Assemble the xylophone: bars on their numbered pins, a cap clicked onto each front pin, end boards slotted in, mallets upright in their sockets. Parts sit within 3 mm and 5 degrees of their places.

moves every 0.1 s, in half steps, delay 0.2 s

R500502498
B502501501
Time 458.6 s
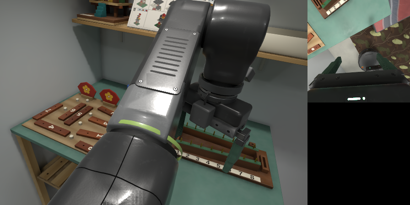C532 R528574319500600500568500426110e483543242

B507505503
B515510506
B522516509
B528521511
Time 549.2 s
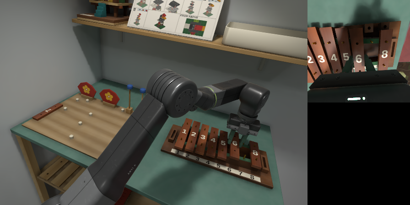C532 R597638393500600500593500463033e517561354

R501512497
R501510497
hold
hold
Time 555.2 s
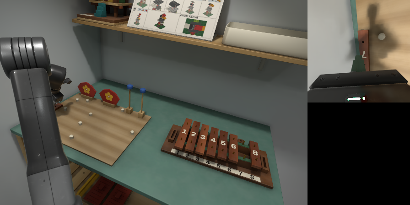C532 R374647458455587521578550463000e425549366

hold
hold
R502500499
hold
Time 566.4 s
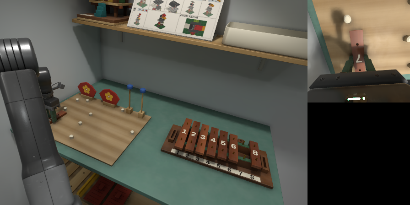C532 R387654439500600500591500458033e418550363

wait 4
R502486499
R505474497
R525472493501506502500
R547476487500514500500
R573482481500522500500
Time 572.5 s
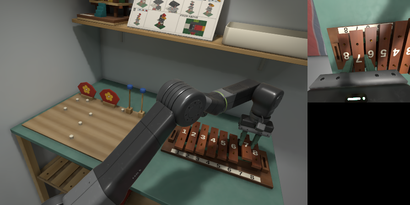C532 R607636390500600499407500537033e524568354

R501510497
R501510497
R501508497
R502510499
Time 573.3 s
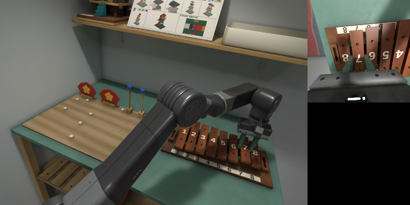C532 R608639389500600499407500537033e524568354

hold
hold
R501500497500500500510
R501500497500500500509
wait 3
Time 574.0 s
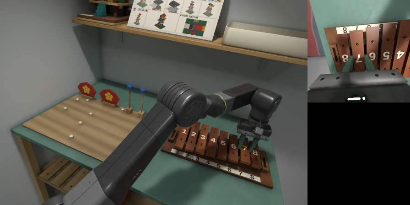C532 R608640389500600499407500537033e524568354

hold
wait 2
R500488500501500502495
R494476501
R476470505500500500500
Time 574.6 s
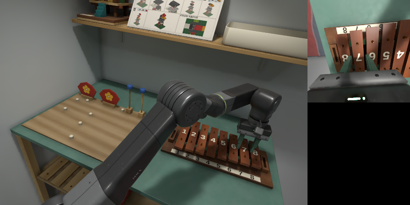C532 R607639389500600499407500537042e524568354

R452470511
R427480519
R412492523
R404500525
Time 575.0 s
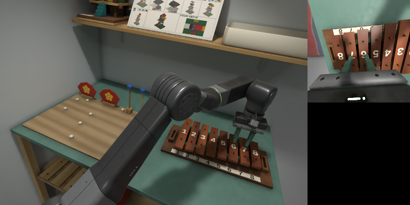C532 R597633392500600499407500537037e516560353

R402506526500498500500
R402508526500486500500
R404506527501470502500
R404506527501458502500
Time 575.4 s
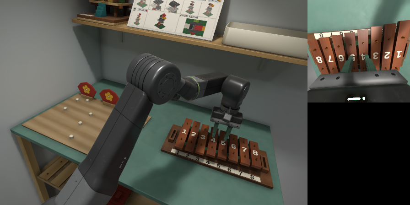C532 R575633398500600499406501533037e501549351

R402506526501452502500
R402506526501450502500
R404506525501450502500
R404506525501450502500
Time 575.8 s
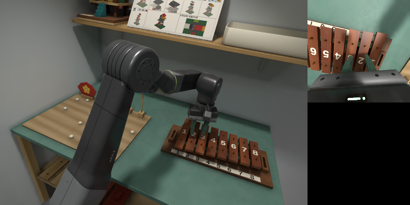C532 R553634405500600499400500498037e488542350

R404506527500450500500
R403506528500450500500
R402506526501450502500
R404506525501450502500
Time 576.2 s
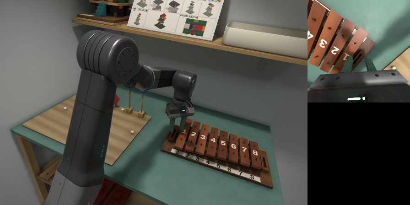C532 R531635411501600499408500460037e477538348

R404506527501450502500
R404510527501450502500
R404514525501452502500
R408520525501454502500
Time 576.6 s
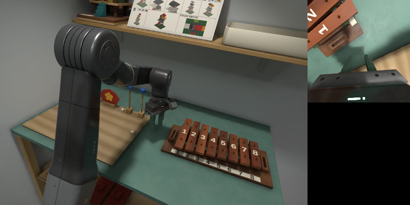C532 R509637417500600499430500428037e468536347

R418528523501460502500
R437538516501472502500
R457542511501482502500
R478538506
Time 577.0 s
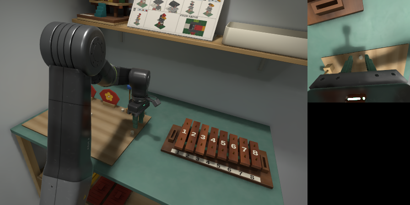C532 R491643422500600499454500411037e462536349

R492528502502498499500
R499514498
hold
hold
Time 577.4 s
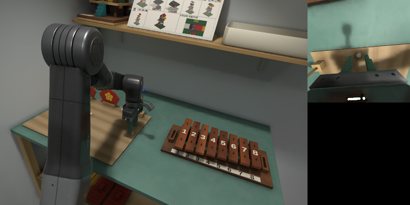C532 R488649423500600500458500409037e461537352

hold
R502502499
hold
R503502501
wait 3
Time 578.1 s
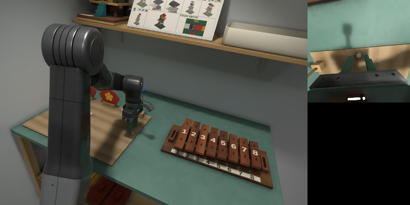C532 R488649424500600500458500409037e461537352

R502510499
R502520499
R502524499
R502524499
R502518499
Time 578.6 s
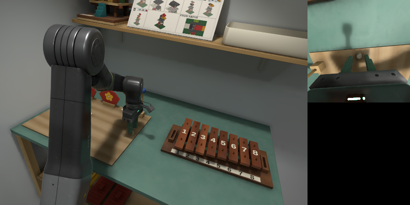C532 R488652424500600500458500409037e461538354

R502510499
hold
hold
hold
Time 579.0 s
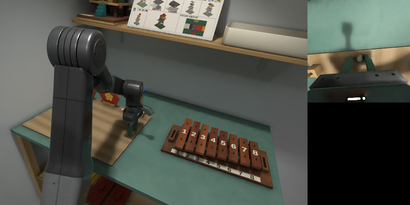C532 R488655424500600500458500409037e462539355

hold
hold
R501500497
hold
hold
hold
R499500498500500500463
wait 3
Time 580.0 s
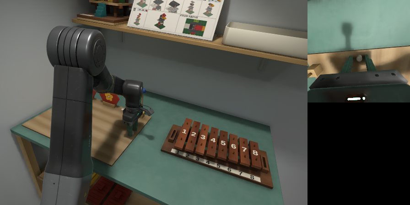C532 R488654424500600500458500409037e462539355

hold
hold
hold
hold
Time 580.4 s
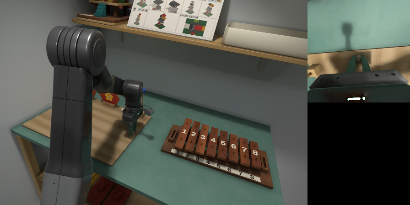C532 R488654424500600500458500409016e462539355

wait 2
R502488499
R505476497500498500500
R515468491500490500500
R528468485500480500500
R547472478500462500500
R562478471500448500500
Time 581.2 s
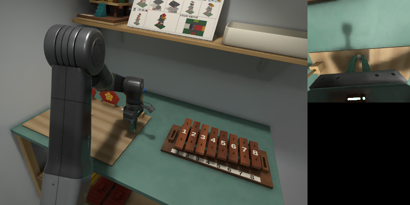C532 R490649423500600500463500407016e462537351

R567480469500442500500
R567480469500438500500
R567480469500438500500
R569482468500438500500
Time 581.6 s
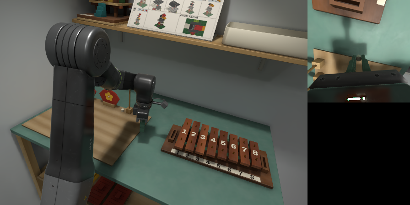C532 R503643417500600500501500400016e467536347

R569482468499438498500
R567480469499438498500
R567480469499438498500
R569482468500440500500
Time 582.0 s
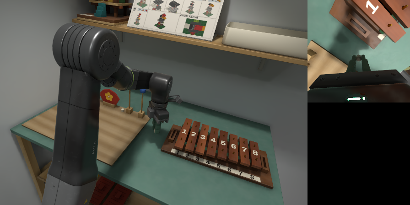C532 R518639410500600500547500412016e472536344

R567482469500440500500
R565482470500442500500
R558488473499452498500
R547496478499464498500
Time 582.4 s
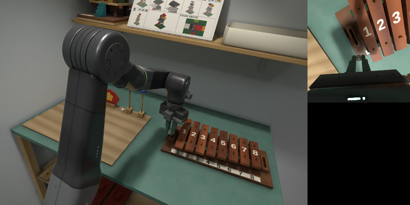C532 R533634403500600500582501442016e477536343

R530508484500480500500
R515516493500492500500
R505512497
hold
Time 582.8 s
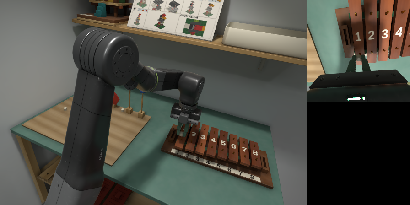C532 R542634399500600500592500462016e480537343

hold
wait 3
R501504497
R500508500
R500510500
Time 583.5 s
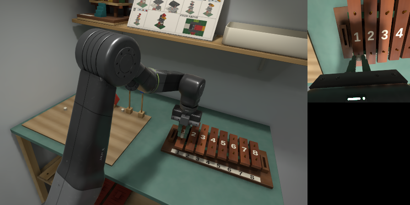C532 R542635399500600500593500462016e481537343

R502512499
R501512497
R501510497
R501508497
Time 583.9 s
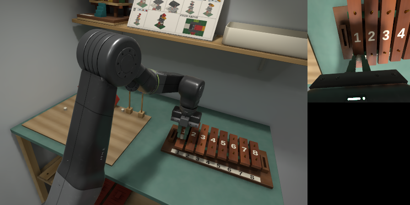C532 R542637400500600500593500462016e481538344

hold
hold
hold
R502512499
R502522499
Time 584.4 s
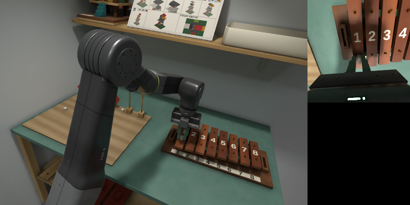C532 R542638399500600500593500462016e481538344

R501526497
R501530497
R499526498
R499520498
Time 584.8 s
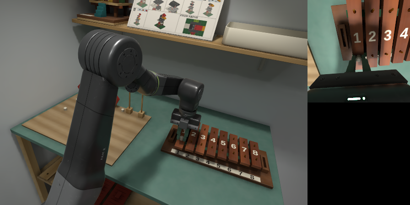C532 R542640400501600500593500462017e482538345

R499510498
R501500497
R501494497
R501490497
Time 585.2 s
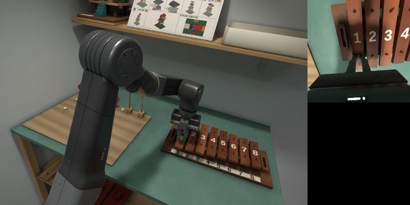C532 R542640400500600500593500462016e482538345

hold
hold
hold
R500498500500500500513
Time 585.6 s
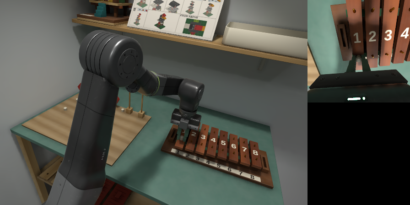C532 R542639399500600500593500462016e482538345

R500500500
R501500497
R501498497
hold
hold
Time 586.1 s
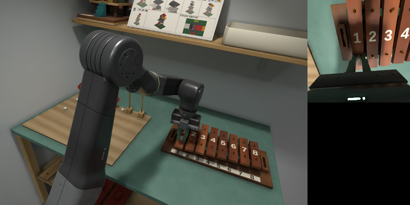C532 R542639400500600500593500462029e482538345

hold
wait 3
R501504497
hold
hold
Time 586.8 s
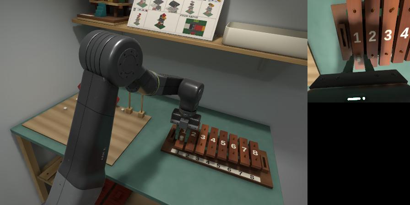C532 R542639400500600500593500462029e482538345

hold
R501486497502500499503
R497470499
R480464500
R460468503
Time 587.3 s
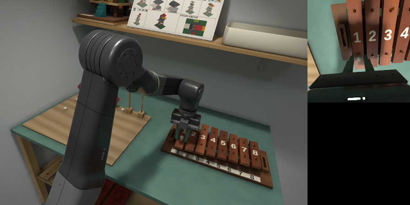C532 R542637399500600500593500462029e480537343

R431482503
R410496506
R398508508499502503500
R395514507
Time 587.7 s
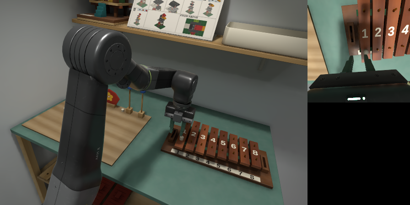C532 R530632401501600500593499462032e472534338

R395516507500502500500
R393516508
R393518508501502502500
R395518507
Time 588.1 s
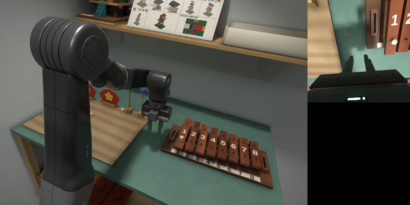C532 R506634403501600500592499461032e462531333

R396516509
R394516510
R394516510501502502500
R393516508
